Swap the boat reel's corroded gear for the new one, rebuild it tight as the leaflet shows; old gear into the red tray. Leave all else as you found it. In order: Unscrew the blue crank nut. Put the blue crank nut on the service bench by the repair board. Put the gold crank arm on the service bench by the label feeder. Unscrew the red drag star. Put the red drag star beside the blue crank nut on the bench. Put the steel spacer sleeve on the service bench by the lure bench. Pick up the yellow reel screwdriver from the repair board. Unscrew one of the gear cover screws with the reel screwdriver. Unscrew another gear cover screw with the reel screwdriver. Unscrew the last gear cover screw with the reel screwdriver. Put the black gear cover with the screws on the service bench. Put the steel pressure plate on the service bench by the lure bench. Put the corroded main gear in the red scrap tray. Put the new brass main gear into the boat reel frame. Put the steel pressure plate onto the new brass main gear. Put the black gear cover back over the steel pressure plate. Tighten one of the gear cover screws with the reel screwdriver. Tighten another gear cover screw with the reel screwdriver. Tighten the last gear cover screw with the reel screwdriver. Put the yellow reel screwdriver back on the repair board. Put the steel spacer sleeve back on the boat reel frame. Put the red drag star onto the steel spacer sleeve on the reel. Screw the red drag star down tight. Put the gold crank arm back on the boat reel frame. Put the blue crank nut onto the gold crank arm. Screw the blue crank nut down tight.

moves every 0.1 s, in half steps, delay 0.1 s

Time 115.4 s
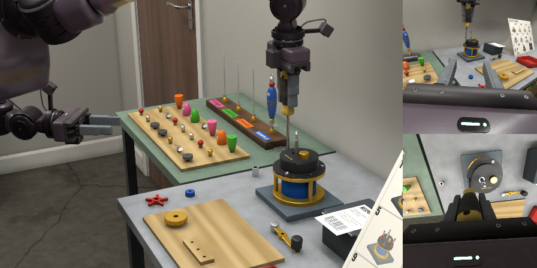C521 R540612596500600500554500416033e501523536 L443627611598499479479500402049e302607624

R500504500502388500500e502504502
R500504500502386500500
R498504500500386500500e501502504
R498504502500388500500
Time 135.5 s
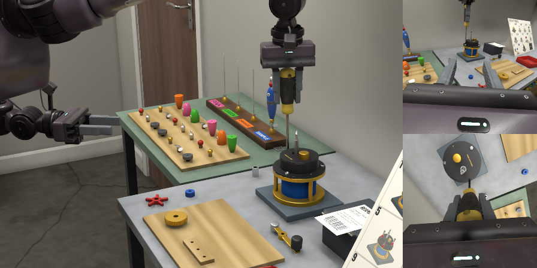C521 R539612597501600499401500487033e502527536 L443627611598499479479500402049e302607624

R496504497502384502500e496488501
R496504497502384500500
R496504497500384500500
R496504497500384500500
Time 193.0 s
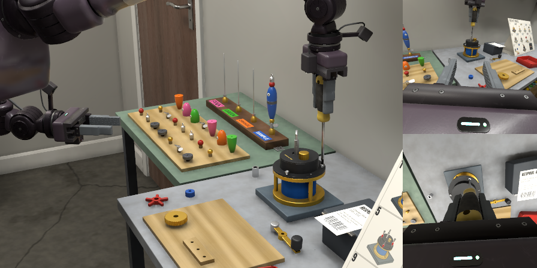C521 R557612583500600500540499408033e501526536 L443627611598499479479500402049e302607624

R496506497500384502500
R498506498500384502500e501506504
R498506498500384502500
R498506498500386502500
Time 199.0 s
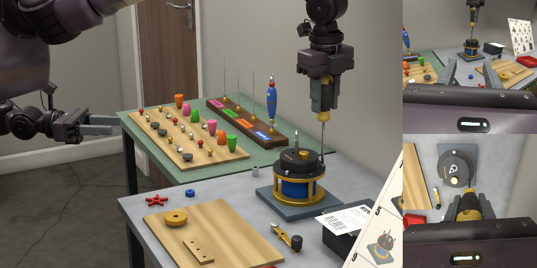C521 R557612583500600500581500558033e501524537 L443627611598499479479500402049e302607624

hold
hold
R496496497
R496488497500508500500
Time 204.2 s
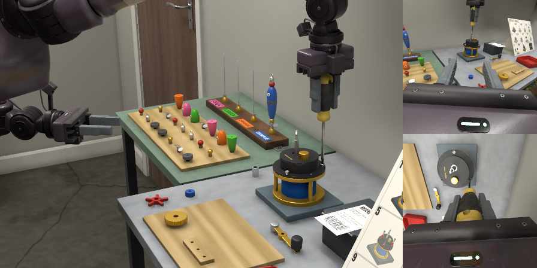C521 R557612583500600500585500553033e501525536 L443627611598499479479500402049e302607624

R496504499500496500500
hold
hold
R496496499
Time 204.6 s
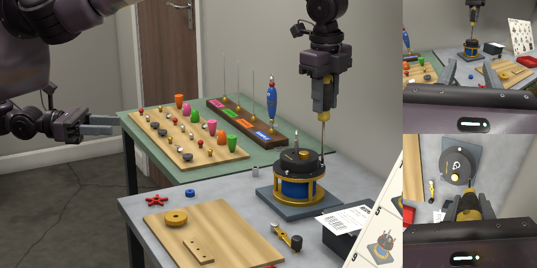C521 R557612583500600500578500562033e501525537 L443627611598499479479500402049e302607624

R496488499500508500500
R494486499500550500500
R494490499500594500500
R494496499500610500500
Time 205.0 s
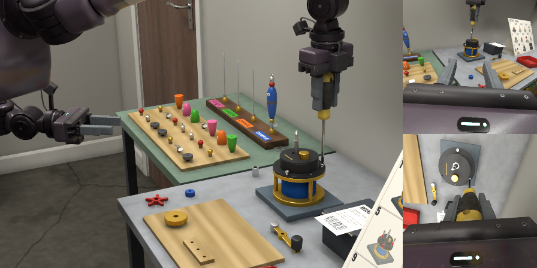C521 R557610583500600500592500540033e501526536 L444627611598499479479500402049e302607624

R494498499500614500500
R494498499500614500500
R496496499500614500500e502508500
R494496501500614500500
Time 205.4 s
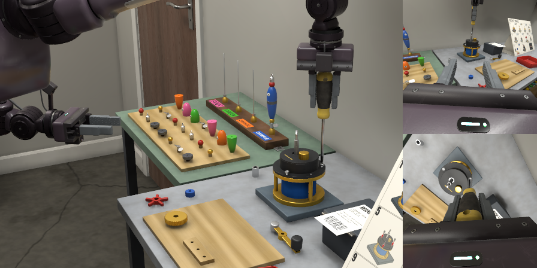C521 R557610582499600500590500457033e502529535 L444627611598499479479500402049e302607624

R493496503500616498500
R496498501500614500500
R496498501500614500500e503506507
R496498501498614500500
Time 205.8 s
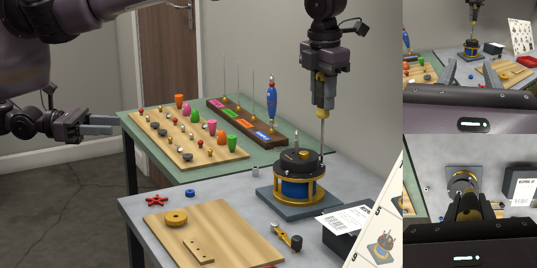C521 R556610583499600500524501403033e503531534 L444627611598499479479500402049e302607624

R495496503500614500500e501500506
R498498502500616500500
R498496502500614500500e500498508
R498498502500614500500
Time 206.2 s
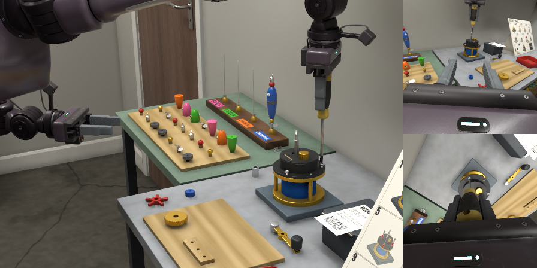C521 R556610583500600500450500413033e503532534 L444627611598499479479500402049e302607624

R498498502500616498500e501496506
R498498500498614500500
R498496500500614500500e502498511
R498498500500616500500
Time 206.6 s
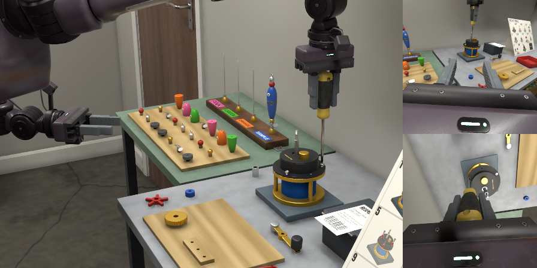C521 R557610583500600500400500493033e503531535 L444627611598499479479500402049e302607624

R498496500500614500500e501502506
R498498498500614500500e500496508
R498498498500608498500
R498502500500568500500
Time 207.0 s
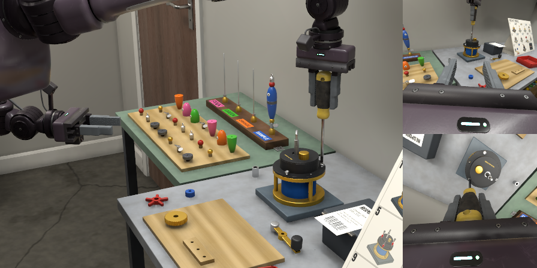C521 R557610583500600500430500571033e503531535 L444627611598499479479500402049e302607624

R496506499500516500500
R496506501500456500500
R494504501500412500500e499490506
R494502501500394500500
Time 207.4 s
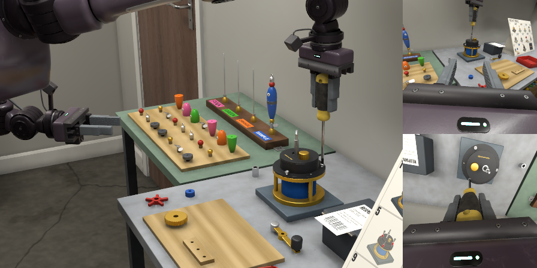C521 R557612583500600500427500568033e503531535 L444627611598499479479500402049e302607624

R494504501500390500500
R494504499500390502500
R494504499500390502500e498490508
R494504499500390502500
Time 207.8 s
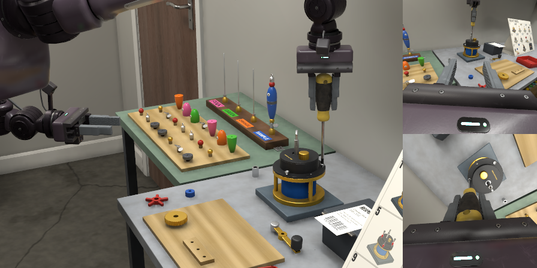C521 R557612583501600500400501502033e502530535 L443627611598499479479500402049e302607624

R494504499500388502500e497486507
R494504499500388502500
R494504497500390502500
R494504497502390502500
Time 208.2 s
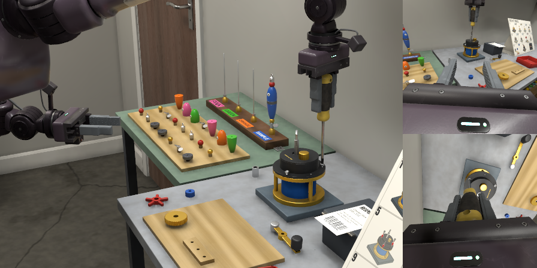C521 R557612583500600500432500427033e502526536 L443627611598499479479500402049e302607624

R494504497502390502500e500504498
R494504497500390500500
R496504497500390502500
R496504497500390502500e502506502
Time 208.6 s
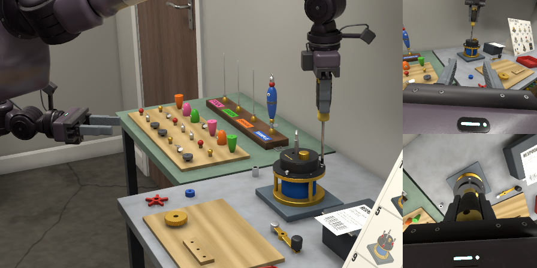C521 R556612583500600500519500402033e501525536 L444627611598499479479500402049e302607624

R496504497500388502500
R497504495500388502500e502506500
R496504497500390502500
R498504498500390502500e501506504
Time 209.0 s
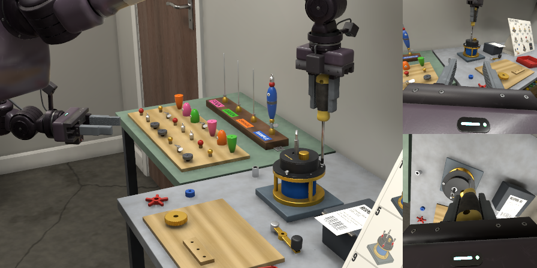C521 R557612583500600500580500440033e501525536 L443627611598499479479500402049e302607624

R498504498500390502500
R498504498500390502500e501506504
R498504500500396500500
R496504499500436500500
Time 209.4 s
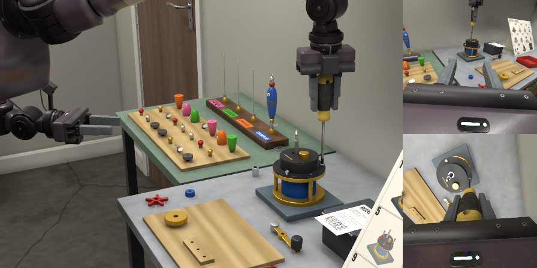C521 R557612583500600500596500528033e501526536 L443627611598499479479500402049e302607624

R496504497500478500500
R496504497500496502500
hold
hold
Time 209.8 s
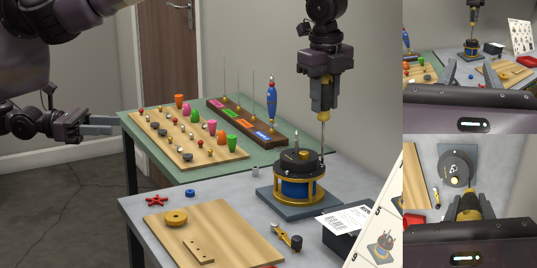C521 R557612583500600500588500547033e501525536 L443627611598499479479500402049e302607624

R496500499
R496494499
R496484499
R494476497
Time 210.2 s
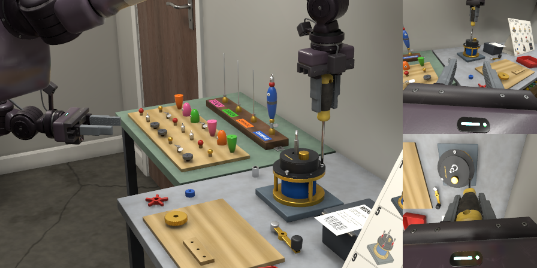C521 R557611583500600500589500546033e501525536 L444627611598500479479500402049e302607624

R494482491
R490490480
R482496466
R472496454
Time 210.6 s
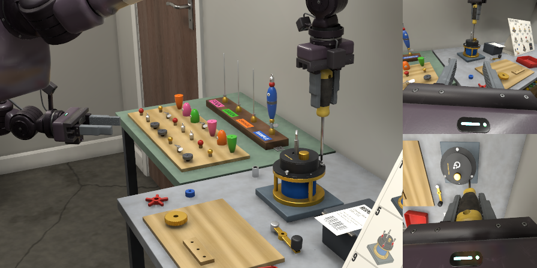C521 R556609580500600500589500546033e501524534 L443627611598499479479500402049e302607624

R460496456
R448496465
R439496480
R435496498
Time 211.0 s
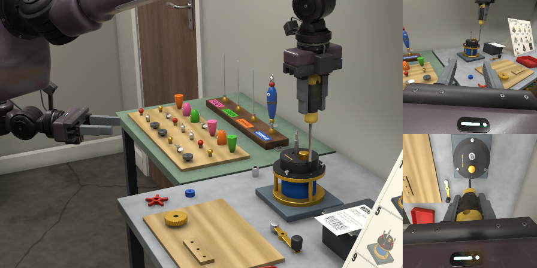C521 R545608571500600500589500546033e497528517 L444627611598499479479500402049e302607624

R436498514e492502480
R440498525e495494493
R443498534e500494502
R444498538e504492513
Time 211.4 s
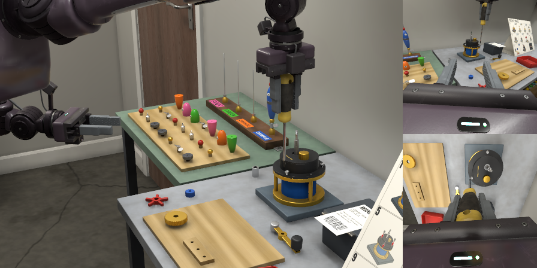C521 R533608576500600500589500546033e496528514 L444627611598499479479500402049e302607624

R447498541e505490517
R451498544e506488522
R454500546500502500500e506482530
R454500550500504500500e507480536
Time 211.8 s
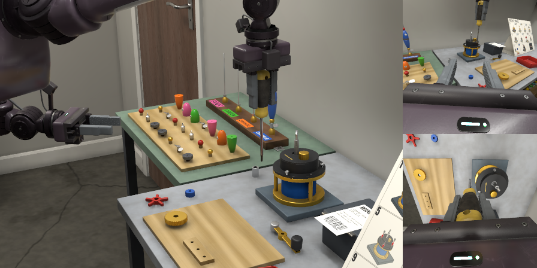C521 R523608584500600500589500546033e497527517 L444627611598499479479500402049e302607624

R442504546500510500500e506486530
R429508539502516500500e506492523
R414514532502522500500e504496519
R405518527500528500500e506496523
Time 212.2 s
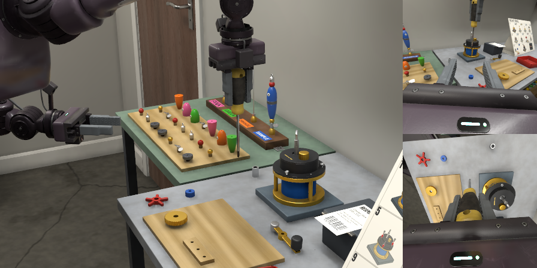C521 R510610594500600500593500537033e498523523 L444627611598499479479500402049e302607624

R400520523500530500500e506496530
R399518525500530500500e507490538
R399520525502532500500
R401520526502532500500
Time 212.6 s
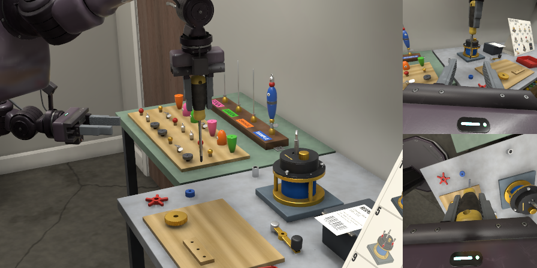C521 R486616600500600500599500513033e500522533 L444627611598499479479500402049e302607624

R401518526500530502500
R401518526500530502500
R404518524500530500500e498494583
R410518521500528500500e492494584
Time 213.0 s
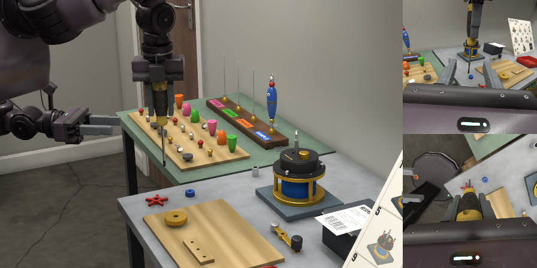C521 R465620606500600499599500490033e500520549 L444627611598499479479500402049e302607624

R432512515502520500500
R457508510502512500500
R481502504
R494500499500502500500
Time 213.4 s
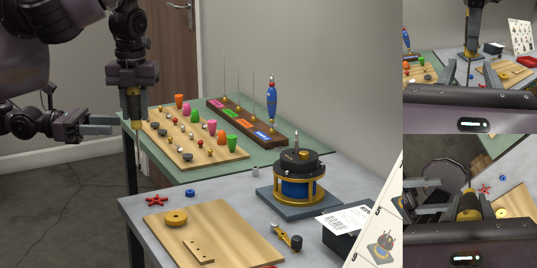C521 R455622609500600500598500480033e499520559 L443627612598499479479500402049e302607624

R498498498500502500500
hold
hold
L509498498
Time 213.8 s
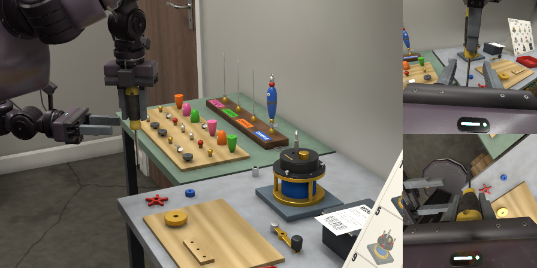C521 R455622609500600500598500479033e499520560 L443627611598499479479500402049e302607624

L522498494
L541498489
L556498486
L558496487
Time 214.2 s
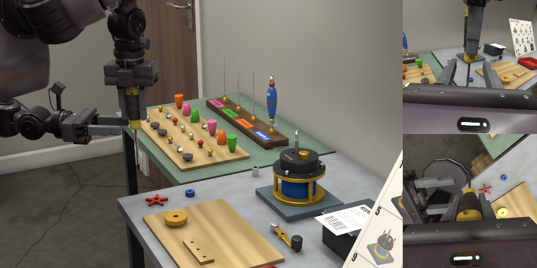C521 R455622609500600500598500479033e499520560 L452627610598499479479500402049e309612622

L549496487
L532498492
L515498495
hold
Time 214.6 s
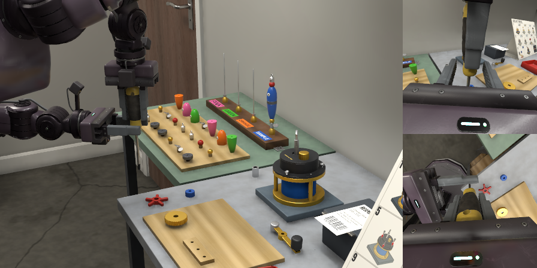C521 R455622609500600500598500479033e499520560 L460626608598499479479500402049e317616621

hold
L498500500500500500460
L498500500500500500460
L498498500500500500460
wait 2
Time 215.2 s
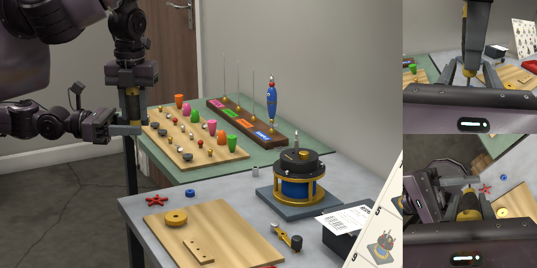C521 R455622609500600500598500479033e499520560 L460626608598500479479500402043e317616621

L498498500500500500460
L498498500500500500472
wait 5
R498500500500500500517
hold
hold
hold
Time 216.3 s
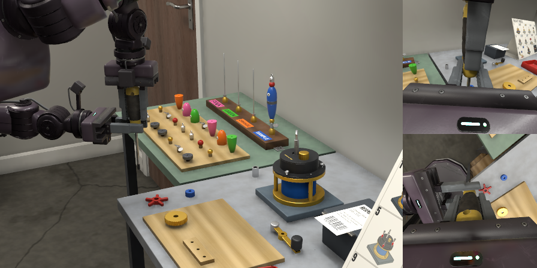C521 R455622609500600500598500479033e499521560 L460626608598500479479500402023e317616621

hold
hold
hold
hold
R498490498
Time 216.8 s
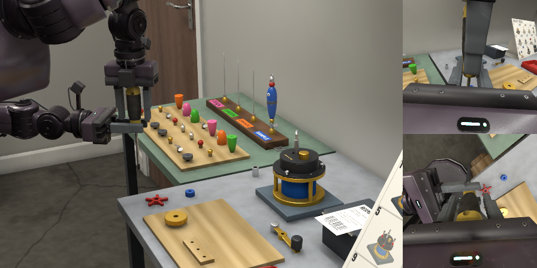C521 R455622609500600500598500479050e499521560 L460626608598500479479500402023e317616621

R498472498
R498454500
R498438500
R498428500
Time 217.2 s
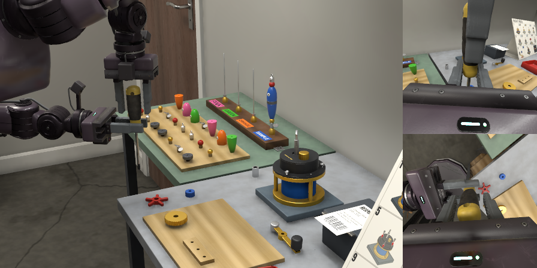C521 R455615609500600500598500479050e498516555 L460626608598500479479500402023e317616621

R498426500e487464473
R498440500e488468479
R500462498500504500500
R511476496500518500500e492484480 L498500500
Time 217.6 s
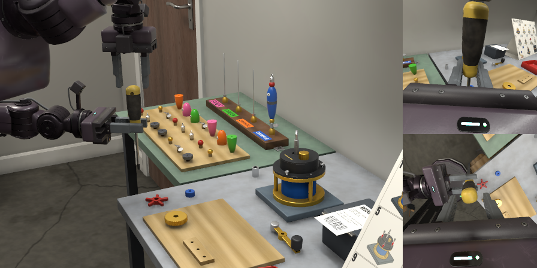C521 R455601609500600500598500478050e496510550 L460626608598500479479500402023e317616621

R528480491498542500500e490482469
R545484486500568500540e498500459
R558494483500590500540e501504451
R569500481500602500540e501508453
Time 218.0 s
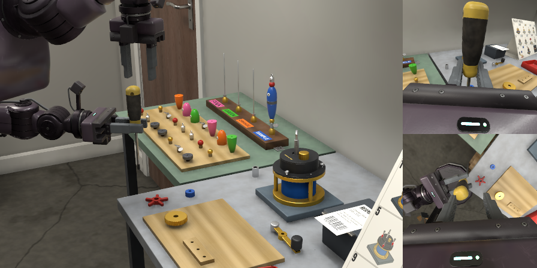C521 R463598607499600500582501442050e495509541 L460626608598500479479500402023e317616621

R571502481500606498540e506518456
R569506481500606498540e509526463
R569510481498606500540e508526467
R569512481498606500531
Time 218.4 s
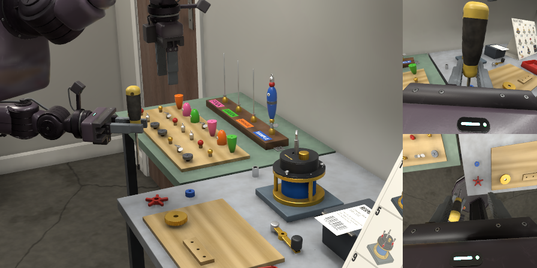C521 R477599603499600500525501403074e496513533 L460626608598500479479500402023e317616621

R567514480498606498500
R567516480500606498500
R567516482500604498500e504522480
R569518481498594498500e503516486
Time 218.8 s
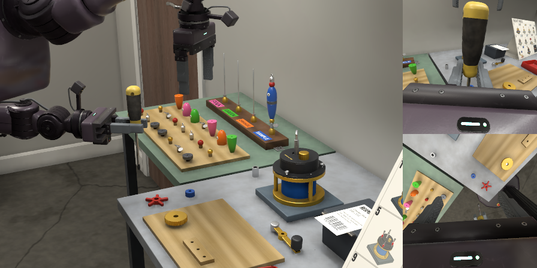C521 R495603598499600500438500421105e498521525 L460626608598500479479500402023e317616621

R575518480500578498500e502518488
R581520479500554500500
R590522477500526500500
R595524473500508498500
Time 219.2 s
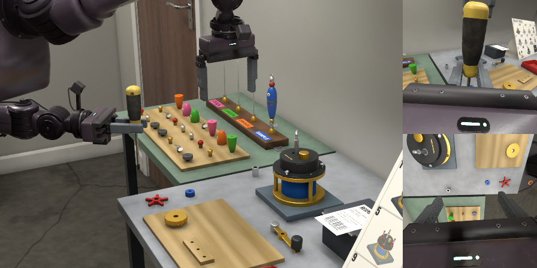C521 R510607594499600500408499460105e498524523 L460626608598500479479500402023e317616621

R597524474
R597522474
R592522475
R577516480
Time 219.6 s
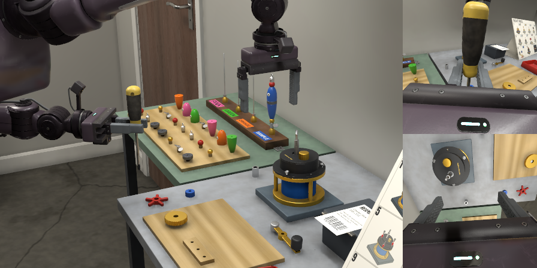C521 R534613587499600500407499464105e500528525 L460626608598500479479500402023e317616621

R551510487
R526504493
R507500497
hold
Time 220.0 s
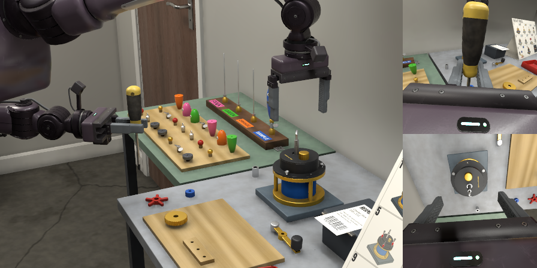C521 R545616585500600500407500464105e501528528 L460626608598500479479500402023e317616621

hold
hold
hold
R498506500
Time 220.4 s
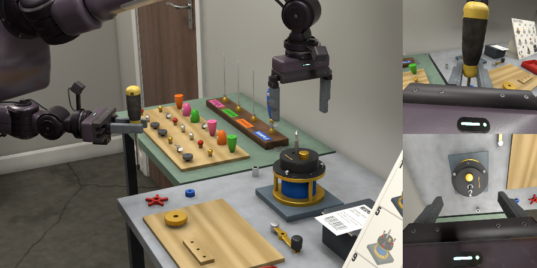C521 R545616585500600500407500463105e501528528 L460626608598500479479500402023e317616621

R496518499
R496536499
R496550499
R498556500e510532512
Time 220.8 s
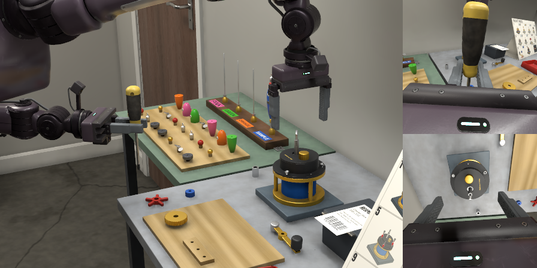C521 R545622585500600500407500463105e501530528 L460626608598500479479500402023e317616621

R498558500e510542510
R496560499e508540510
R496556499e506536509
R496546499500500500500
